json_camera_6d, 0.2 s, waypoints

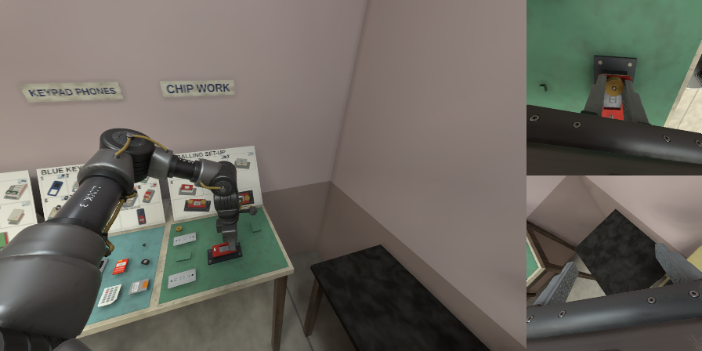R 555 209 272, 6 20 98, 96 25 -11, 110. L -113 251 696, 0 86 51, 13 50 -86, 23. Base. Camera 609, 0 -87 -50
{"right": {"position": [0.555, 0.209, 0.272], "rotation": [0.263, -0.948, 0.178, 0.963, 0.247, -0.107], "gripper": 0.110}, "left": {"position": [-0.113, 0.251, 0.696], "rotation": [0.991, -0.072, 0.114, 0.135, 0.500, -0.856], "gripper": 0.023}, "base": [0.000, 0.000, 0.000]}

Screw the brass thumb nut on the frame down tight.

{"right": {"position": [0.555, 0.209, 0.271], "rotation": [0.263, -0.948, 0.177, 0.963, 0.247, -0.107], "gripper": 0.110}, "left": {"position": [-0.114, 0.252, 0.694], "rotation": [0.989, 0.075, -0.124, -0.145, 0.499, -0.854], "gripper": 0.014}, "base": [0.000, 0.000, 0.000]}
